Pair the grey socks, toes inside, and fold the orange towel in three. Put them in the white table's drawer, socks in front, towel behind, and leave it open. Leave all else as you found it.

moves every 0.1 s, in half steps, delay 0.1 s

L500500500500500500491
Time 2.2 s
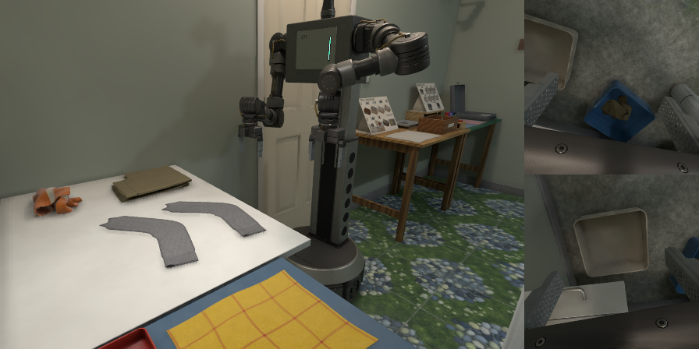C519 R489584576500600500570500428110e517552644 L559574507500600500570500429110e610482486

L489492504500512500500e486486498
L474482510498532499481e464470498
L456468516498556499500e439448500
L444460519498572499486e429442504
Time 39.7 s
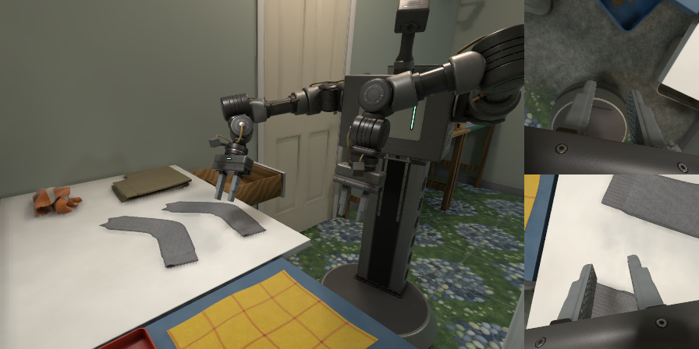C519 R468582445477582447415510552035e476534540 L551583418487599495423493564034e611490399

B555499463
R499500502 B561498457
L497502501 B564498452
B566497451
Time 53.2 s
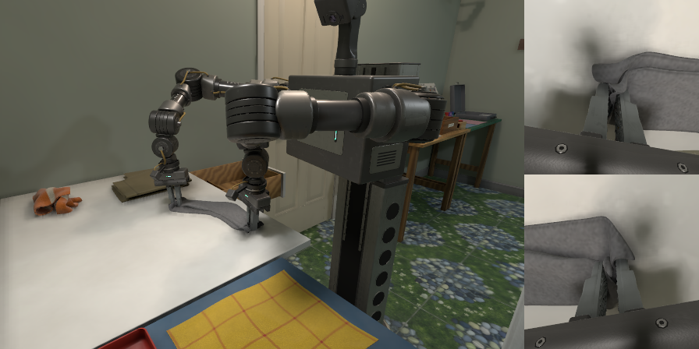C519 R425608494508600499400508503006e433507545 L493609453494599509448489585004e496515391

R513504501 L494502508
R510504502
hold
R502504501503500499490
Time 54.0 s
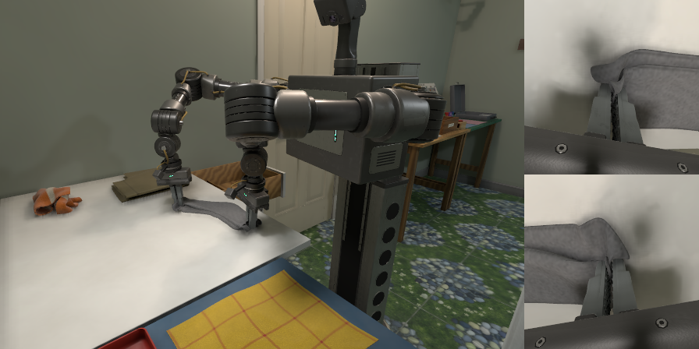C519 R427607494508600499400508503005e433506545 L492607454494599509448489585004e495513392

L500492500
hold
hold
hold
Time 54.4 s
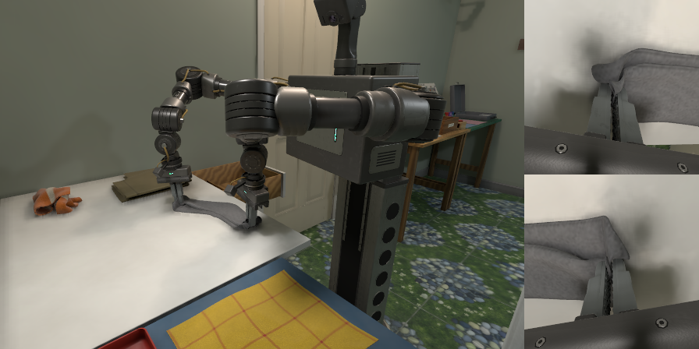C519 R427606494508600499400508503005e433505546 L492606454494599509448489585004e495513392

hold
hold
L499498502
R499500502
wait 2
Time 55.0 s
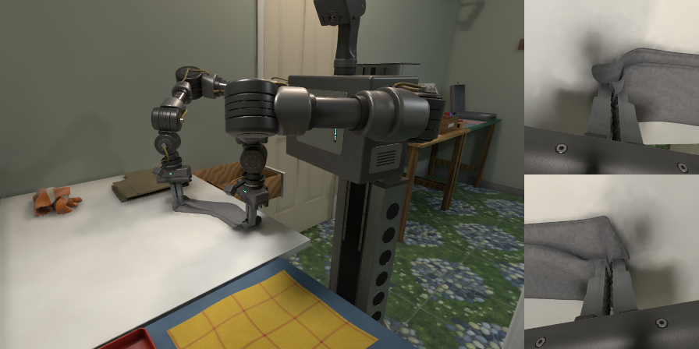C519 R427606494508600499400508503005e433505546 L492606454494599509448489585004e495512392

hold
R511474511 L509476510
R520446524500502500500 L517448520500502500500
R531422535500504500500 L526424531502504501500e503434523
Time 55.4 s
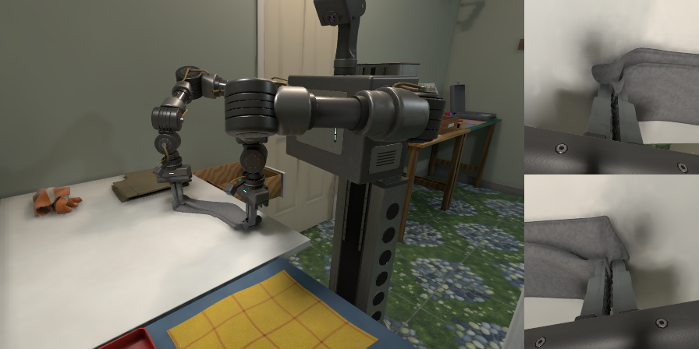C519 R428603495508600499400508503005e434502550 L493603455494599509448489585004e495508394

R537414540503506499500 L530414532503504499500
R550414537505508498500 L534414521510508498500
R564422529511512496500 L540420504518512494500
R576428522517518492500e518444503 L542428488523516492500
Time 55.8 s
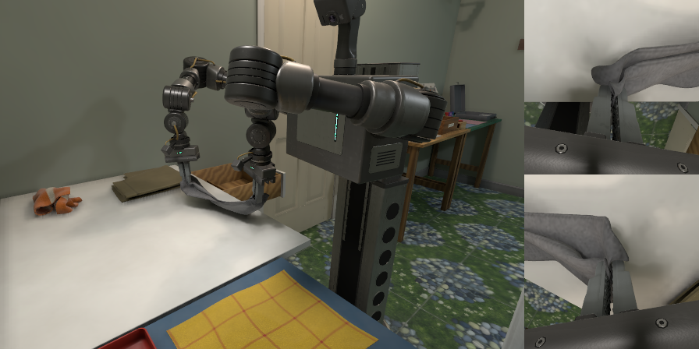C519 R437586503508600500401508508005e439492559 L499586461495599514452485586004e498496391

R584432517517520490500 L546434478528520490500
R591438515520522489500 L549440471531522489500
R596448511520524489500 L550448465533522490500
R596474493521528487500 L545476445533524488500
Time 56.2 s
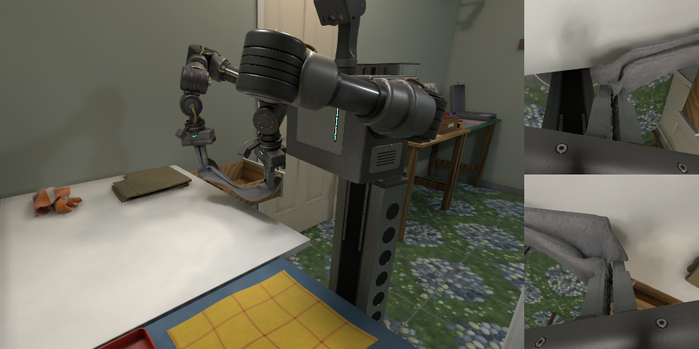C519 R454572507515598511404512523005e442482556 L509572456504594533463471588004e508496369

R595504477520528485500e487494438 L539504425534524486500
R579528464517526486500e479514428 L526530415530522487500
R557542459511522489500e477528431 L509544417523518492500
R517554461503516499500 L488552436511514500500
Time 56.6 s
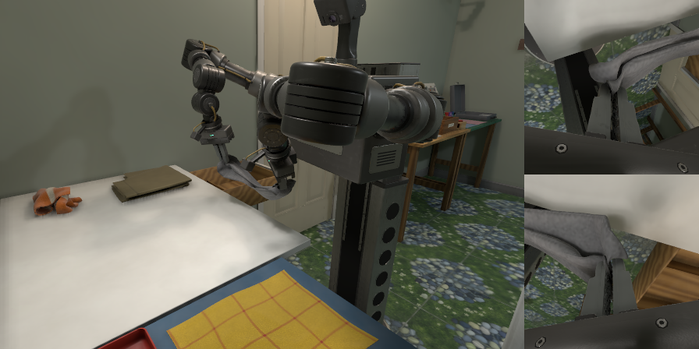C519 R472574502526595519411516542005e439484543 L516574441519584552473454585004e526511345

R482560466494508508500 L468558454498508510500
R460564467489504515500 L454562465491502516500
R451564468488502517500 L450564465488500519500e497516503
R450564465488500519500 L450564463488500519500
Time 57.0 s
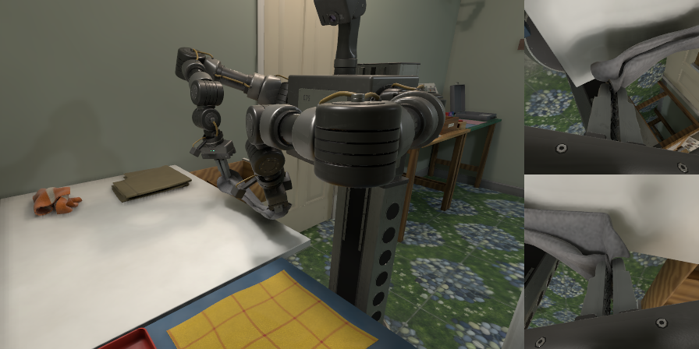C519 R468586495521597515412512547005e435492537 L509586431516585550480453586004e529518342

R450562465487500520500 L450562463487500520500
R448562465487500520500 L450562465487500520500
R446560464485500520500e493538482 L447560466485500520500
R451554466488500519500 L451552468488500517500
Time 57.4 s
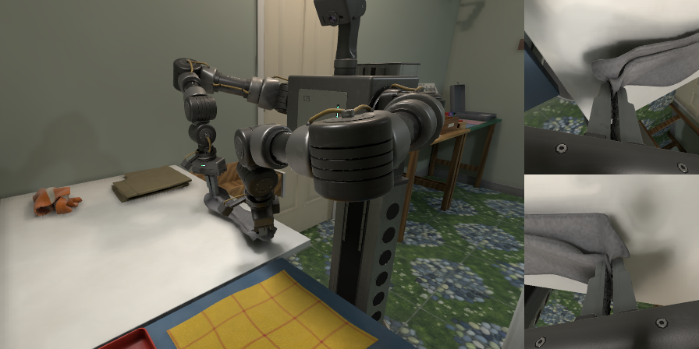C519 R457599488509599506411505546005e433501533 L499599423504590543487458590004e528523343

R459538469489502515500 L458542471490500513500
R485502474494508508500 L476526481494498508500
R510462476498514504500
R532440470499520502500 L500500500499500502500
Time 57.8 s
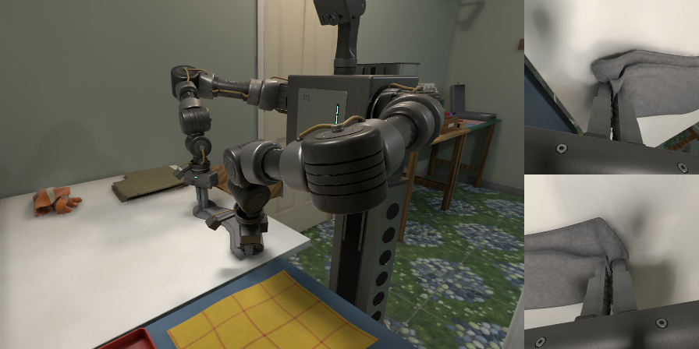C519 R451604482500600500413500549005e433502530 L491607418496593537489463592004e527526344

R546438463500524500500
R556454455500524500500
R561470448502522501500
R563492444500522500500e520486413
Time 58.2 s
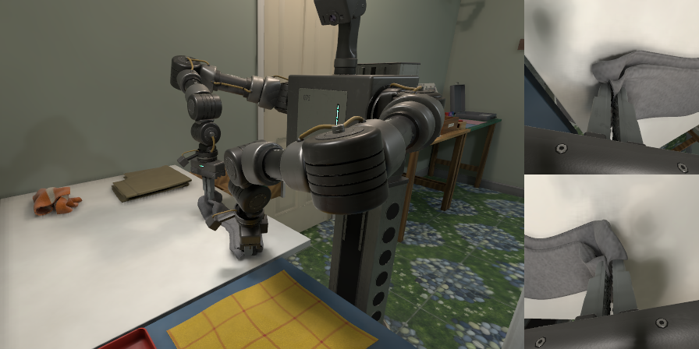C519 R461593473499600500422500562005e436495518 L492607418496593537490463592004e527525344

R566510443500522500500
R559534449500522500500
R551552457499524497500
R537558470499522497500
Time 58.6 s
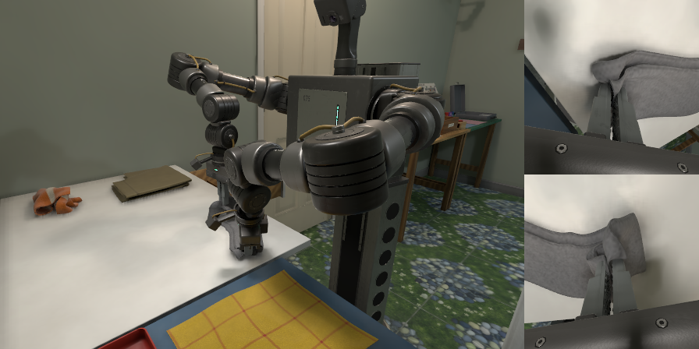C519 R474596462499600500432499574005e439499501 L492606418496593537490463592004e527526344

R527550479500518500510
R518530484499510502506
R513512484499504502522
R512498483
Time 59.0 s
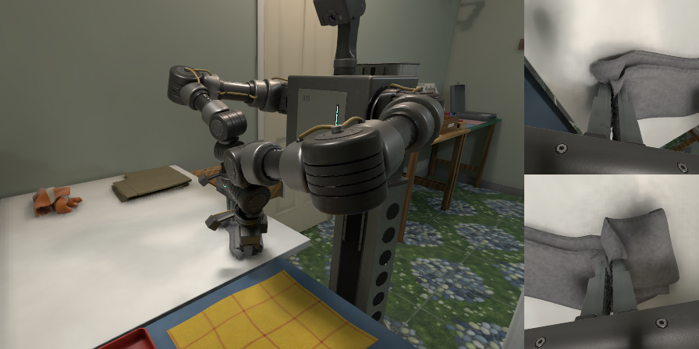C519 R479605458500600500441500580011e441506493 L491606418496593537490463592004e527526344

R514492482498500499525
R512480483
R509466489 L499496502
R500444500 L497476512489494500500
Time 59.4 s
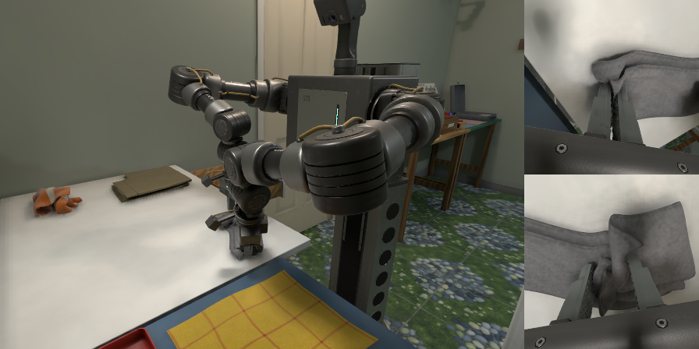C519 R481602454500600499441500581036e443503491 L491607418496593537490463592004e527525344

R489432519e502436531 L492454525479490498500
R470442550 L487436536469486496500
R450464576 L484430543467484495500
R432478586500502500500 L479436554476482496500e431414595
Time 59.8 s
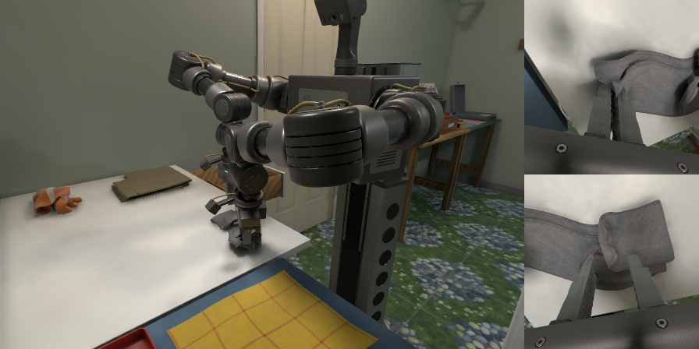C519 R478591460500600499441500580036e440493503 L490597423496597522481477596004e514512357

R422484580498502504500 L477446564486482496500e447416593
R408484563496504509500 L473456573500482500500e462440577
R395484546494506515500 L471468579508484501500e472476555
R380482531492506518500 L468486584514484502500e473506547
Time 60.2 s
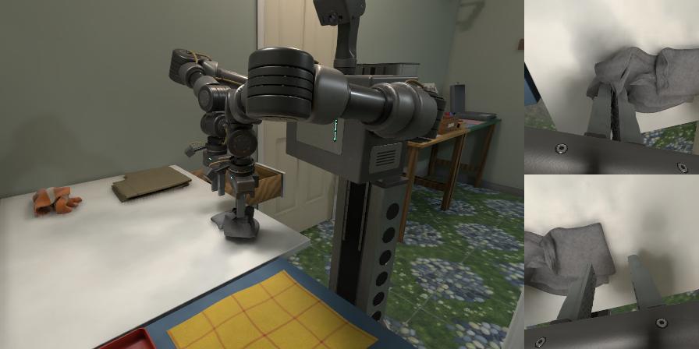C519 R460587475496600497442500582036e436491527 L484586438495599515469484594004e505500373

R371484523491508520500 L467504586514482502500e471522546
R367484517491508522500 L467520586514482502500e471534548
R367486515490510524500 L470532581516482503500e475552539
R368486513488510523500 L475550568517480501500e480578526
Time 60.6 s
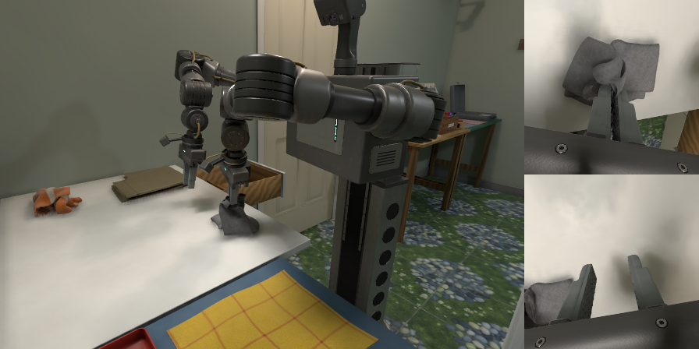C519 R433584480481598491447498585036e436491542 L478588455492597523458475587004e499506383

R367488510488510523500 L479564554517480501500e487586516
R364492512489508526500 L484566543515482500500
R367494510490508524500 L487554531513486501510
R366494512488508523500 L491532522508492501507
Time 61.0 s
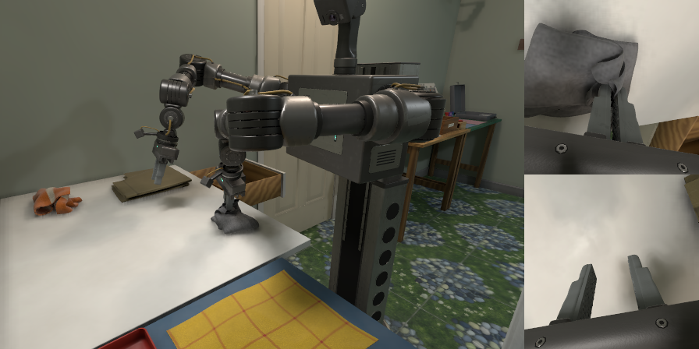C519 R406582483465593485453496588036e436496550 L473600466488594533447466578004e497522386

R367494510487510525500e498526519 L491512516504496500525
R367498510487510525500e497524507 L488498517
R367498510487508525500 L488492519500500500529
R366500512488508523500 L488480517
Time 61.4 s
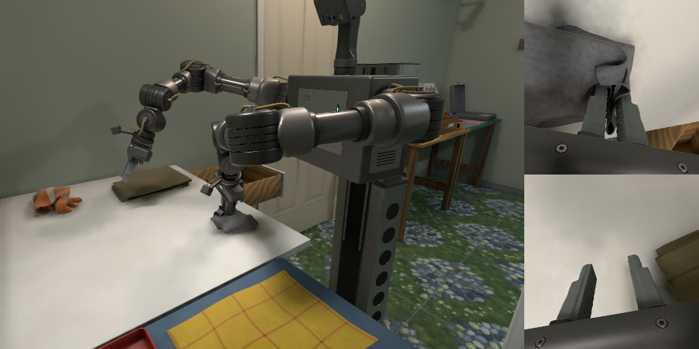C519 R378581486450584481460497591036e435501552 L471602470487593535445464575024e496524389

R366502512488510523500 L492466514
R372502510488510523500 L496444498499504502500
R377502508488508523500 L505430478497512501500
R398500504489506519500 L518438438492530503500
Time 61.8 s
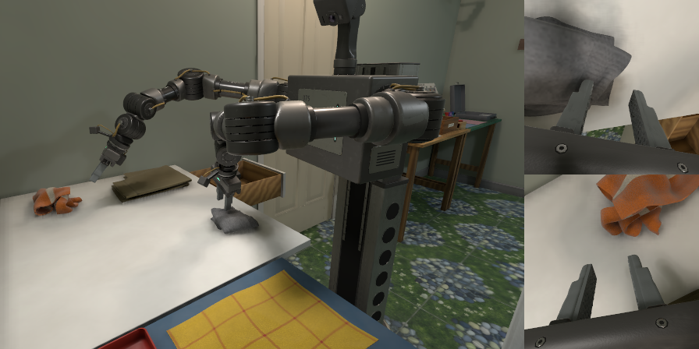C519 R351581489436574478466499594036e433509548 L470594471487593535447464577040e496516389

R425500503493504517500 L530454404487548505496
R461500499 L534468384484558506500e538442423
R487500494 L538472375484562506495e545444419
R501498494497500501500 L539478373484562506500e549450425
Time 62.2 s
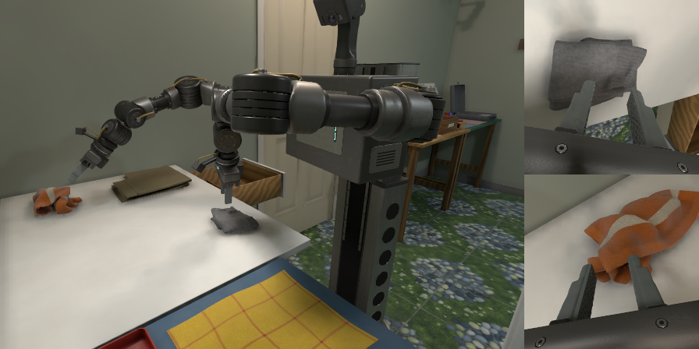C519 R337582491430567477469499595036e432514544 L475584452494595529477470593035e504504374

L537484372482562506500
L536488372482564506500
L536490370482564506500
L536492370482564506500
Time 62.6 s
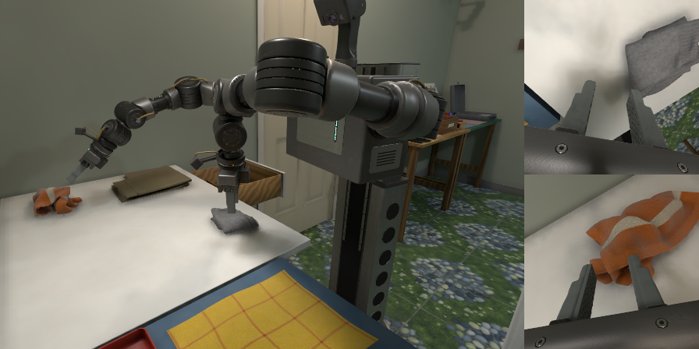C519 R338581490430567477469500595036e432514544 L483581426500598519522482596035e515496360

L536494370482564506500
L535496373482562506500e561472450
L532498381482560506500e559466458
R500500500 L526500404487548505500e550462474
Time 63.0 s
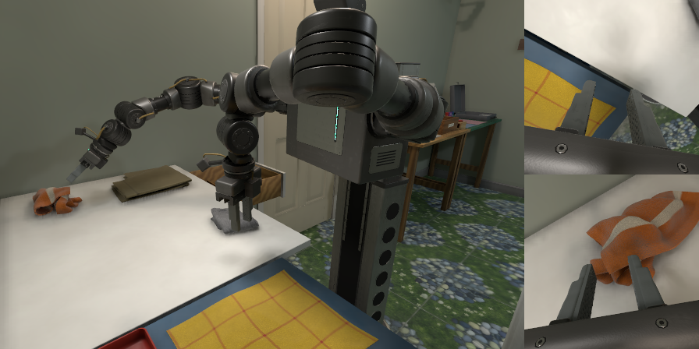C519 R338581490430567477469500595036e432514544 L491580399502600506562494578035e528490349

L520500428489536504500e541470481
L510500461495520502500
hold
hold
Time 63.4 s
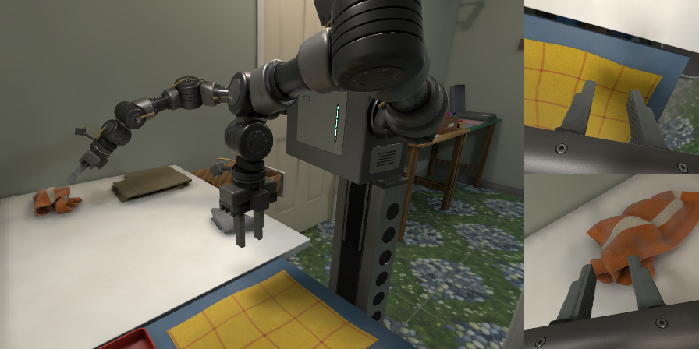C519 R338581490429567477469500595036e432514544 L494580386500600500578500563035e534487346

hold
hold
R479514493
R455530487
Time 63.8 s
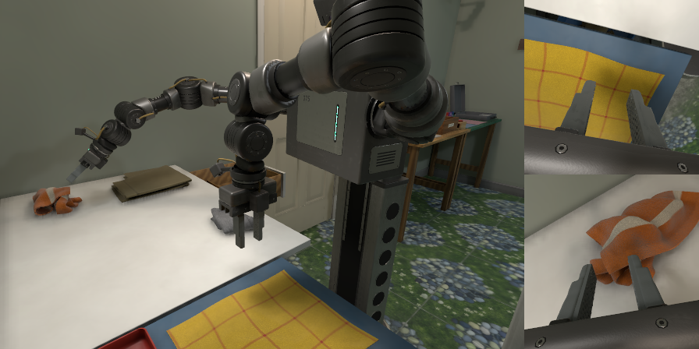C519 R337582490429567477469500595036e432515542 L494580387500600500578500563035e533487346

R451540483
R462540488
R479538493
R492536499
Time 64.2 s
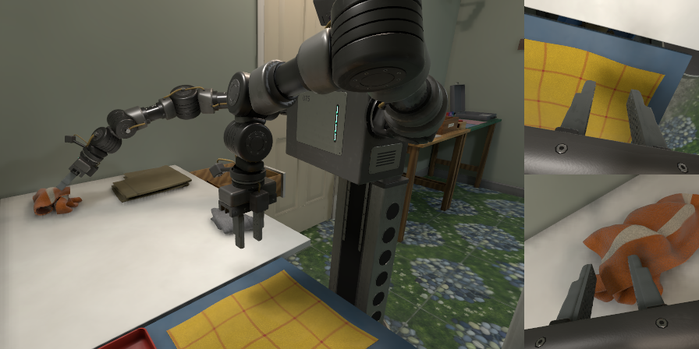C519 R328590487430567476469500595036e432525528 L494580386500600500578500563035e533487346

R499532502
R500530500500500500493
R498518504
R498506506500500500485
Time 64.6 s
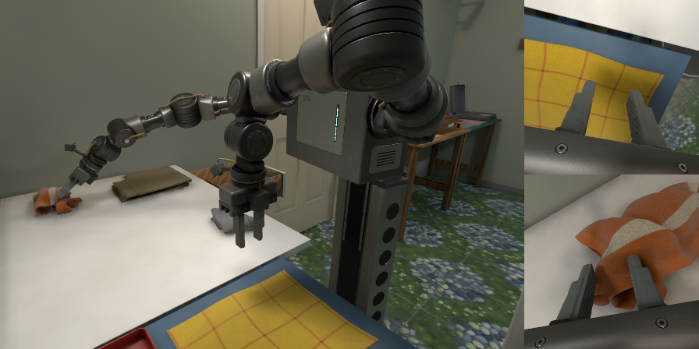C519 R328596487430567476468500595036e432530526 L494580387500600500578500563035e533487346

R499498508
R499498508502500501491
R499496508
R497496507500500500497
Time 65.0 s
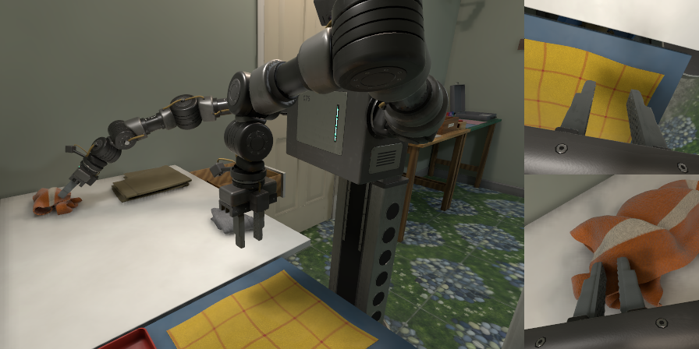C519 R327596489429567477469500595012e432530527 L494580387500600500578500563035e533487346

R497494507
R499494506500500500497
R499492506
R498492504
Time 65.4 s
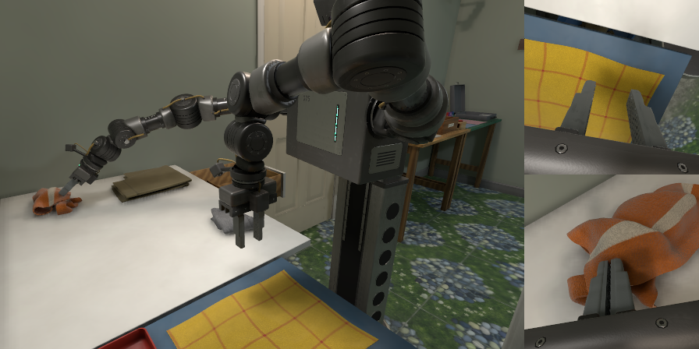C519 R327595490430567477468500595000e432529528 L494580387500600500578500563035e533487346

R498492504
R498492504
hold
hold
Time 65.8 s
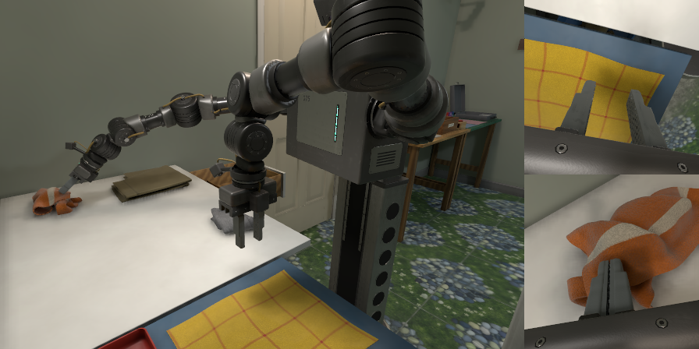C519 R327594491430567477468500595000e432528528 L494580386500600500578500563035e533487346

hold
R500498500
R503486499
R502476501
R500478500
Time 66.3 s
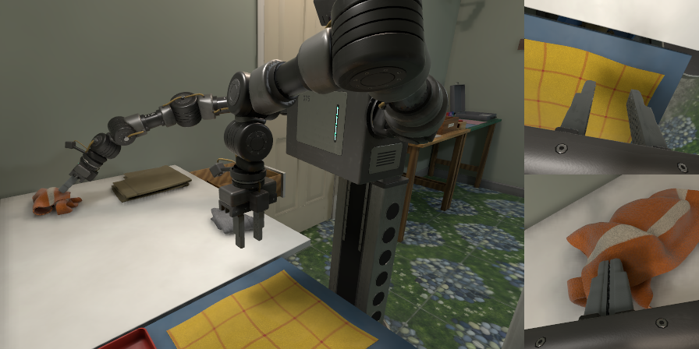C519 R327592491430567477468500595000e432526530 L494580386500600500578500563035e533487346

hold
hold
hold
hold
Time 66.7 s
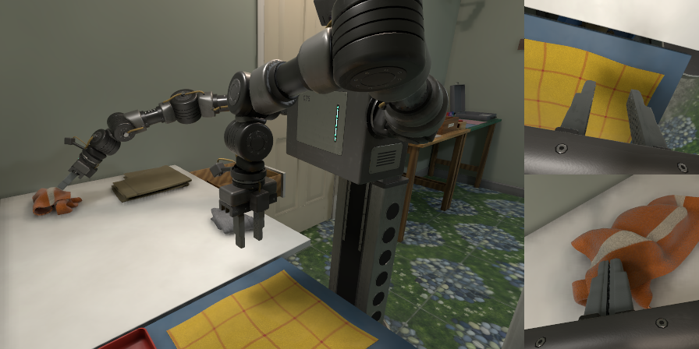C519 R327590491430567477468500595000e432525529 L494580386500600500578500563035e533487346

R510494491510490502520
R521490481522480505538
R525486476525476507500
R524488480524478506500
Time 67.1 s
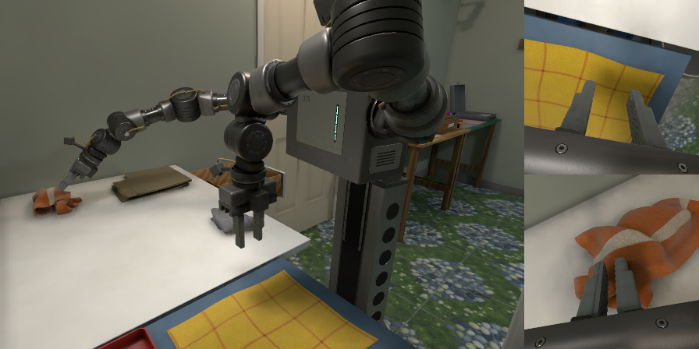C519 R329589488430568477460490591024e431521531 L494580387500600500578500563035e533487346

R514492487515486504500
hold
hold
hold
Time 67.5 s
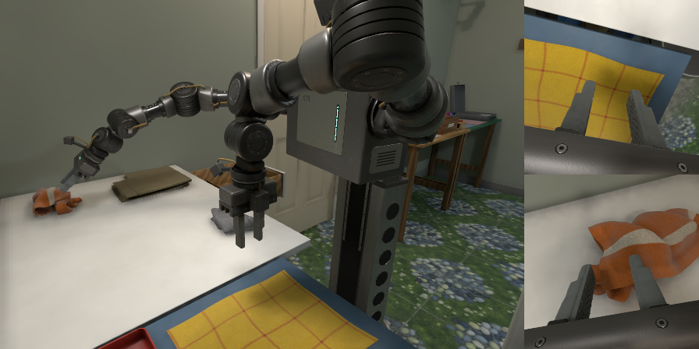C519 R332588486430568478453481586038e431519531 L494580387500600500578500563035e533487346

hold
R496520498498500499500
R494540498
R495550496499498497500 L500500500
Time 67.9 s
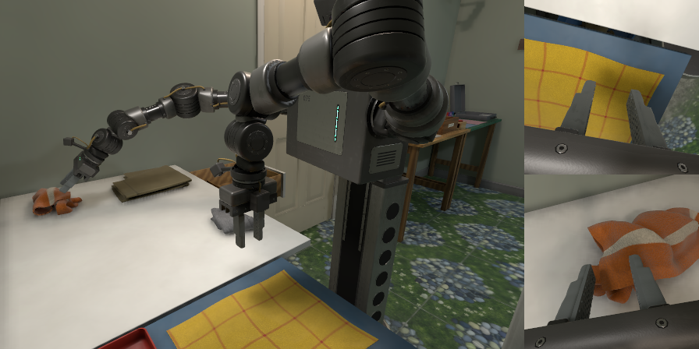C519 R331592486431568477453482586038e432523529 L494580387500600500578500563035e533487346

R494542498498500499500
R498534499
R499528502500500500492
R498516504
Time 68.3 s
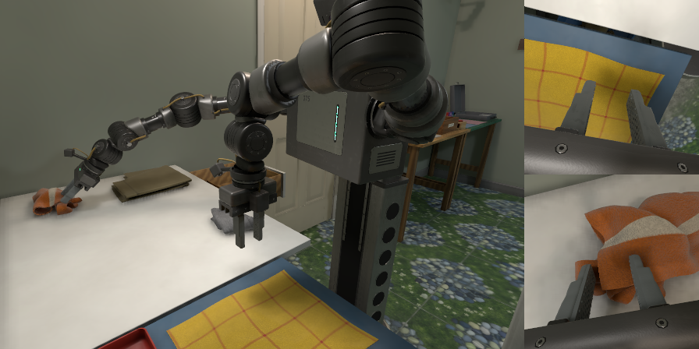C519 R330599486431568476453482586038e432529526 L494580387500600500578500563035e533487346

R498508506500500500490
R497500507500500500490
R497498507500500500490
R496496509500500500490
